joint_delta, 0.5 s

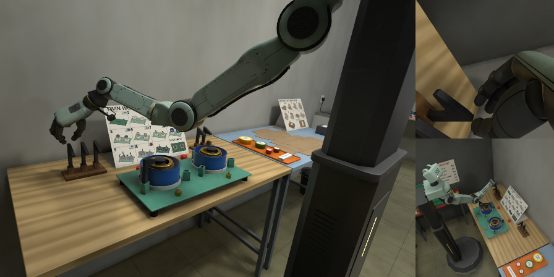R joints -24 43 60 26 -63 -79, 764 392 169, 50 1 -87, 0 100 1, 18, tips 19 38 149, 31 75 150, 8 75 150, -13 48 80. Torso joints 675. Base. Camera -247 589 503, 70 -65 -30, -66 -75 10

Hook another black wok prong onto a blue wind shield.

R502491439524563453501t500500500i500500500m500500500r500500499 B500500500
